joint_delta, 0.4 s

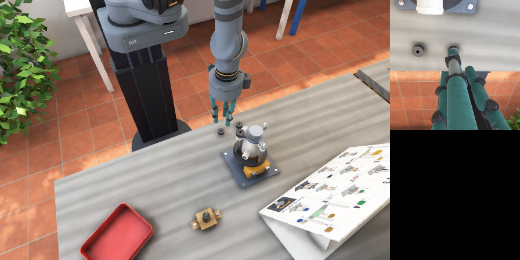R joints -37 20 41 132 -2 7 -31, 453 178 933, 1 0 -100, 72 -70 0, 33. Torso joints 885. Base. Camera 894 -88 1581, -55 20 -81, 39 92 -4

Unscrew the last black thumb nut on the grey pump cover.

R522485354430430754550500 B500500500
